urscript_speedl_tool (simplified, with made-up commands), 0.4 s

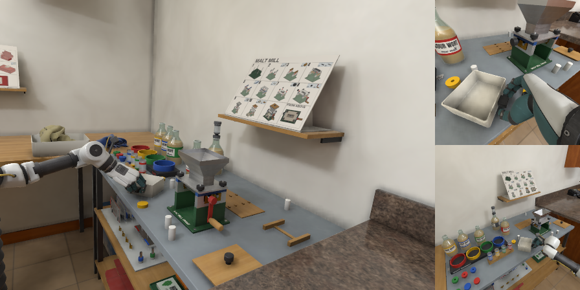R -293 429 1024, 14 85 51, 96 0 -27, 36, tips 15 22 125, 24 72 125, 6 73 125, -10 40 66, -21 39 60. Base. Camera 471, 2 22 98, 100 -8 0

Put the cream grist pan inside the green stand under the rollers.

speedl(in_tool([-0.001, 0.001, 0.004, -0.01, 0.00, 0.02]), a=5)
rq_move(206)
set_thumb([0.000, 0.009, 0.000])
set_index([0.000, -0.009, 0.000])
set_middle([0.000, -0.012, 0.000])
set_ring([0.000, 0.000, 0.000])
set_little([0.000, 0.000, 0.000])
set_base([0.000, 0.000, 0.000])
